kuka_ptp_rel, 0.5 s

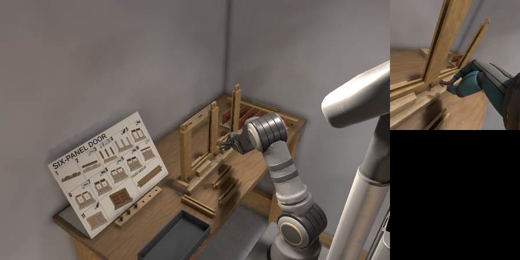R joints 10 30 -30 114 -4 -15 48, 488 -328 126, 44 -8 -89, 37 -89 26, 1, tips 13 30 104, 14 51 105, 5 37 53. Torso joints 589. Base. Camera -64 662 979, 48 -67 -56, -81 -58 0

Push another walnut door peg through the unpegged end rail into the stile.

PTP_REL {A1 28.95, A2 16.12, A3 20.48, A4 -21.80, A5 -13.40, A6 -0.18, A7 17.73}
GRIP(0.4)
